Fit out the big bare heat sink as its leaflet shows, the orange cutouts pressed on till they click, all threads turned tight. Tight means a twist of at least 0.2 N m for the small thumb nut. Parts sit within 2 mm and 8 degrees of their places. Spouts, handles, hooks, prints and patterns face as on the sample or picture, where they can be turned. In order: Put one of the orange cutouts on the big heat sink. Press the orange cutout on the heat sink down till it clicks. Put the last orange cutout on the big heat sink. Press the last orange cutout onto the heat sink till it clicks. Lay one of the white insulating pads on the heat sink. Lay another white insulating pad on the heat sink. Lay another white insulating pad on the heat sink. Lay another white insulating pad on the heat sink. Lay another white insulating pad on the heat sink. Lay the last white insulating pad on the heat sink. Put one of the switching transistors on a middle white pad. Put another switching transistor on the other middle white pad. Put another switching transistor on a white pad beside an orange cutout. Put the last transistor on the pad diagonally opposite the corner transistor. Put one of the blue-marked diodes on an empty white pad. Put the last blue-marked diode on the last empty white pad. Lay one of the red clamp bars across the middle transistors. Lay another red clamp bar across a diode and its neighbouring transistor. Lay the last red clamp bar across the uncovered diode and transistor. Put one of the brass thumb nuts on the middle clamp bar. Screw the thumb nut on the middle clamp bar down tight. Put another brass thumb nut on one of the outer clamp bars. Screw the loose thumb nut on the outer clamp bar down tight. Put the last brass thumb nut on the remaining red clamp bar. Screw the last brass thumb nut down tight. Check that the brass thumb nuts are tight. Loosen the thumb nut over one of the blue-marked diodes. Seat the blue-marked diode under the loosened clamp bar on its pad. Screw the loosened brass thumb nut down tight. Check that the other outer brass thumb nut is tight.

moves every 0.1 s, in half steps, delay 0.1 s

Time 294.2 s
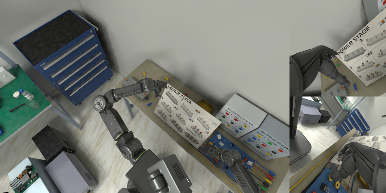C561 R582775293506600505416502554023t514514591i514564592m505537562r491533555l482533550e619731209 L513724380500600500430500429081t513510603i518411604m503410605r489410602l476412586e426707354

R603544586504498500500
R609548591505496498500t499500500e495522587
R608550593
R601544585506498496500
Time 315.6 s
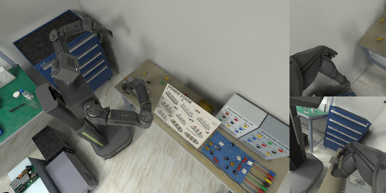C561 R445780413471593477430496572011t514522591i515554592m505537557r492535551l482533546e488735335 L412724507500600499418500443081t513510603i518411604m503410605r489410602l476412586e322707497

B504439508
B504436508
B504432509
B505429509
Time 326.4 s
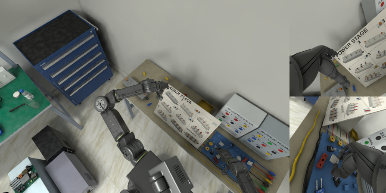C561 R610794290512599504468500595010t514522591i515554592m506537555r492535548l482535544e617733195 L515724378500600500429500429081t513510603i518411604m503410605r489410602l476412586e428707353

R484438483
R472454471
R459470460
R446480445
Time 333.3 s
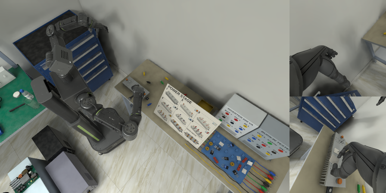C561 R467782413510599505452500588011t515522592i515554591m506537555r492535548l482535544e464729318 L400724523500600500417500444081t513510603i518411604m503410605r489410602l476412586e310707514

R533526525502460499500
R521534516501474498500
R512536507
R504526501
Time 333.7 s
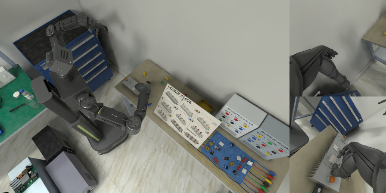C561 R473785417509599508434500576011t515522592i515554591m506537555r492535548l482535544e468732327 L400724523500600500417500444081t513510603i518411604m503410605r489410602l476412586e310707514

hold
hold
R498500499500500500500
hold
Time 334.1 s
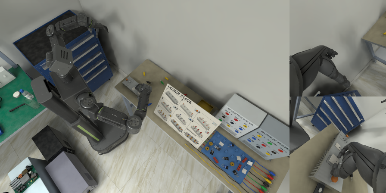C561 R473789418509599508433500574011t515522592i515554591m506537555r492535548l482535544e469733328 L400724523500600500417500444081t513510603i518411604m503410605r489410602l476412586e310707514

hold
R499500498500494500500
R499502498502490501500
R499504498502490501500
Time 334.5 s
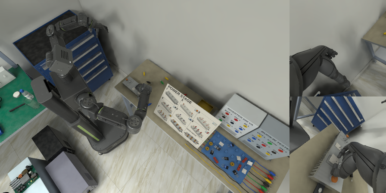C561 R473789418509599508432500573011t515522592i515554591m506537555r492535548l482535544e469733328 L400724523500600500417500444081t513510603i518411604m503410605r489410602l476412586e310707514

R498504499
R498504499
R498504499
Rt500505497i501496499
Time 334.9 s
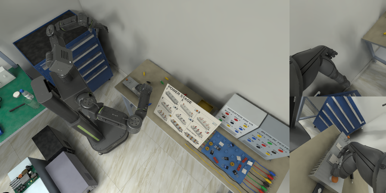C561 R473790418508599509429500571011t515522592i515554591m506537555r492535548l482535544e469734329 L400724523500600500417500444081t513510603i518411604m503410605r489410602l476412586e310707514

hold
hold
R499504498498500499500
R498510499
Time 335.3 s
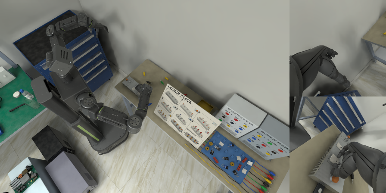C561 R473790418508599509429500571010t515523591i515554592m506537555r492535548l482535544e469734329 L400724523500600500417500444081t513510603i518411604m503410605r489410602l476412586e310707514

R498512499
R498510499
hold
Rt499503499i500496498
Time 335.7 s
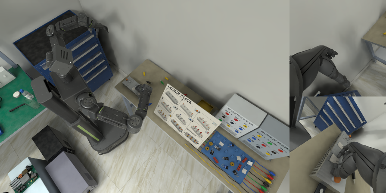C561 R473792418509599508429500571010t515523591i515554592m506537555r492535548l482535544e469735330 L400724523500600500417500444081t513510603i518411604m503410605r489410602l476412586e310707514

Rt500501500i500499500
Rt500499500i500501500
Rt500499500i500502500
Rt500498500i500503500
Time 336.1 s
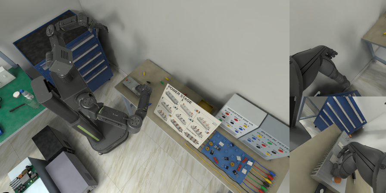C561 R473792418509599508429500571011t515522591i515555592m506537555r492535548l482535544e469735330 L400724523500600500417500444081t513510603i518411604m503410605r489410602l476412586e310707514

Rt500496500i500505500m500500501r500500501l500500501
Rt499497500i499504500m500500504r500500503
Rm500500505
Rl500500501
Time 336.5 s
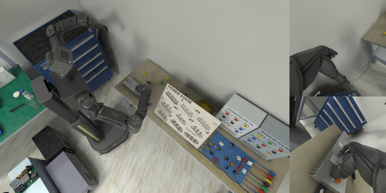C561 R473792418509599508429500571017t515519591i515559592m506537556r492535550l482535544e469735330 L400724523500600500417500444081t513510603i518411604m503410605r489410602l476412586e310707514

R499494498r500500501
R499486498l500500501
R501470498r500499501l500500501e502482499
R498458499
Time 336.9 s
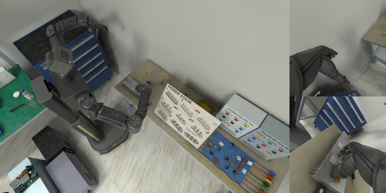C561 R473791418509599508429500571018t514518591i514560592m506537560r492535552l482535546e469735330 L400724523500600500417500444081t513510603i518411604m503410605r489410602l476412586e310707514

R498446499m500500501r500499502l500500501
R493444496m500500502r500499502l500500501
R488450491r500500502l501498503
R479460484r500500502
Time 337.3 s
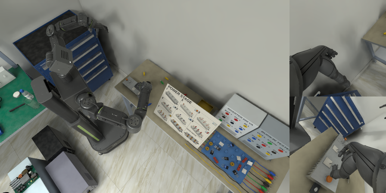C561 R473783418509599508429500571018t514518591i514560592m506537561r492534554l482535547e469731329 L400724523500600500417500444081t513510603i518411604m503410605r489410602l476412586e310707514

R468472479m500500501l500500501
R460482473l500500501
R448492463
R437496456
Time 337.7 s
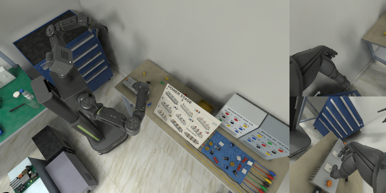C561 R468778414509599508429500571018t514518591i514560592m506537562r492534555l482533549e467729325 L400724523500600499417500444081t513510603i518411604m503410605r489410602l476412586e310707514

R437500456
R446500463
R465500476
hold
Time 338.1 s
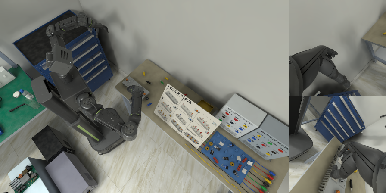C561 R458778407509599508430501571018t514518591i514560592m506537562r492534555l482533550e463728317 L400724523500600500417500444081t513510603i518411604m503410605r489410602l476412586e310707514

hold
R499500498
hold
hold
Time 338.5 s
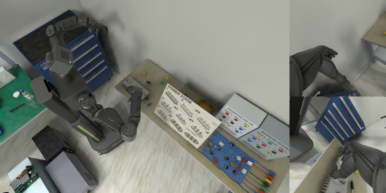C561 R457778407509599508429500571018t514518591i514560592m506537562r492534555l482533550e462728316 L400724523500600499417500444081t513510603i518411604m503410605r489410602l476412586e310707514

B500497500
B500492501
B501486502
B502480503
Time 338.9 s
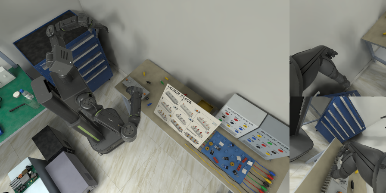C561 R457778406509599508429501571018t514518591i514560592m506537562r492534555l482533550e463728314 L401724522500600499417500443081t513510603i518411604m503410605r489410602l476412586e311707513

B502474504
B502468505
B502462505
R499498498 B503457505
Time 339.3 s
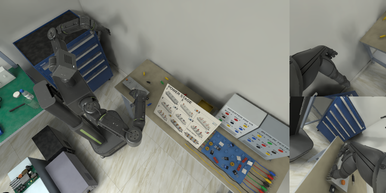C561 R464778398509599508428500570018t514518591i514560592m506537562r492534555l482533550e470728308 L406724514500600499418500443081t513510603i518411604m503410605r489410602l476412586e316707505

B503452506
B503448507
B503443508
B504439509
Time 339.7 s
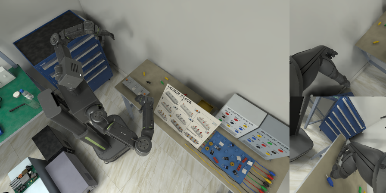C561 R475778386508599508427500569018t514518591i514560592m506537562r492534555l482533550e483728295 L415724501500600499419500441081t513510603i518411604m503410605r489410602l476412586e325707489

B505435509
B505432509
B505429509
B505427510
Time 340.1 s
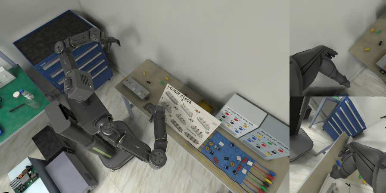C561 R494778366508599509426500567018t514518591i514560592m506537562r492534555l482533550e502728278 L431724479500600499421500439081t513510603i518411604m503410605r489410602l476412586e339707468

B505425511
B505424511
B505422511
B505421510
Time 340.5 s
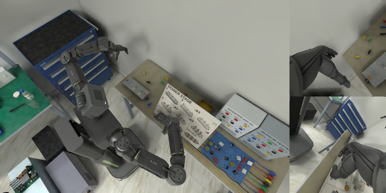C561 R511778349508599509424500565018t514518591i514560592m506537562r492534555l482533550e524728258 L445724460500600499422500437081t513510603i518411604m503410605r489410602l476412586e356707444

B505421511
B506422511
B506423511
B505424510
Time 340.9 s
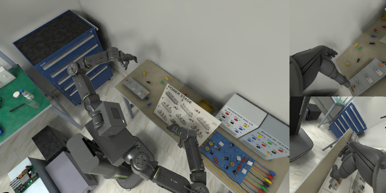C561 R532778328508599509422500562018t514518591i514560592m506537562r492534555l482533550e548728238 L463724437500600500424500435081t513510603i518411604m503410605r489410602l476412586e374707419

B505426510
B505428510
B505431509
B504434509
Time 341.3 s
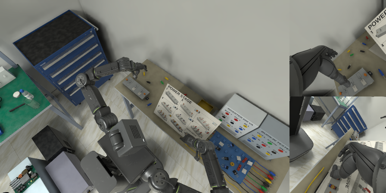C561 R553778310507599509420500560018t514518591i514560592m506537562r492534555l482533550e572728220 L481724416500600500426500432081t513510603i518411604m503410605r489410602l476412586e392707395

B504437509
B504441508
B503446507
B503451507
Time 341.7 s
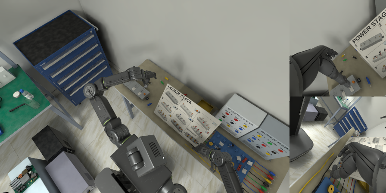C561 R571778294507599510419500558018t514518591i514560592m506537562r492534555l482533550e592728205 L496724399500600500428500431081t513510603i518411604m503410605r489410602l476412586e409707376

B503455507
B503460506
B502465504
B502471504
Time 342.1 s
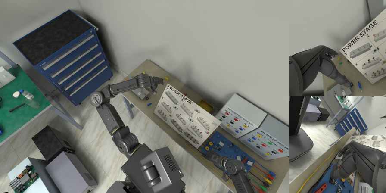C561 R586778282507599510417500556018t514518591i514560592m506537562r492534555l482533550e607728195 L509724386500600500429500429081t513510603i518411604m503410605r489410602l476412586e420707362

B501477503
B501483502
B501489501
hold
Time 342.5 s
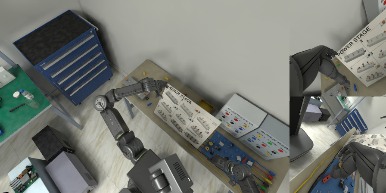C561 R592778277507599510417500556018t514518591i514560592m506537562r492534555l482533550e615728189 L515724380500600500430500429081t513510603i518411604m503410605r489410602l476412586e427707355

hold
hold
hold
hold
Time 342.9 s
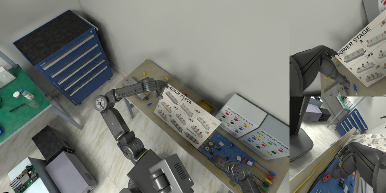C561 R593778277507599510417500556018t514518591i514560592m506537562r492534555l482533550e616728189 L515724380500600499430500429081t513510603i518411604m503410605r489410602l476412586e428707354

hold
hold
hold
hold
R515504501500524500500t500499499i500501499
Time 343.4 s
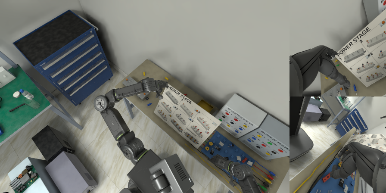C561 R593778277507599510417500556018t514518591i514560592m506537562r492534555l482533550e616728189 L515724380500600499430500429081t513510603i518411604m503410605r489410602l476412586e428707354

R531508504499548502500
R546512507498568504500i500501500
R550512507498576504500
R552514508497580501500
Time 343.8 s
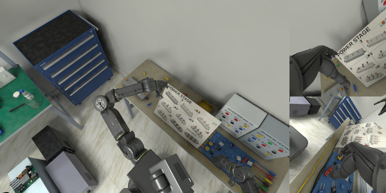C561 R597779278508599507431500572019t514517590i514561591m506537562r492534555l482533550e615728186 L515724380500600499430500429081t513510603i518411604m503410605r489410602l476412586e428707354

R552514508499580502500
R554514509499580502500
R554514509501580503500
R554512509501582503500
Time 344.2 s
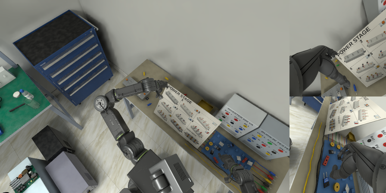C561 R607782279508600502476500597019t514517590i514561592m506537562r492534555l482533550e613728183 L515724380500600499430500429081t513510603i518411604m503410605r489410602l476412586e428707354

R554514509501582503500
R554512509501582503500
R554514509501582503500e512508526
R554514509502582501500
